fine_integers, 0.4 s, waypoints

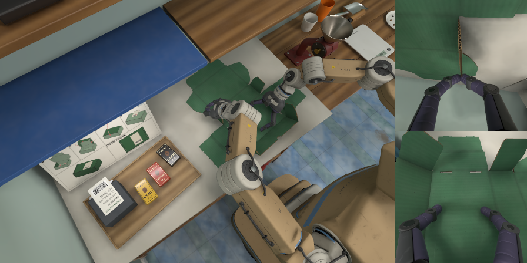R 486 20 867, -1 62 -78, 100 3 0, 76, tips 0 -46 146, 0 46 146. L 633 151 913, 62 -4 -78, -11 98 -14, 0, tips 0 6 145, 0 -7 146. Base. Camera 249 485 1874, 31 -22 -93, -57 -82 0
48632,1992,86720,-18062,-18572,-6337,7556,0,-4601,14553,0,4615,14569,63335,15125,91314,-1914,24662,-1286,0,0,609,14530,0,-713,14630,0,0,0

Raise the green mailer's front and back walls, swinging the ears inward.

48403,2059,85537,-18165,-18623,-6194,7788,0,-4695,14564,0,4640,14671,63434,15041,89860,-1913,24667,-1295,56,0,343,14406,0,-278,14469,3,-9,0
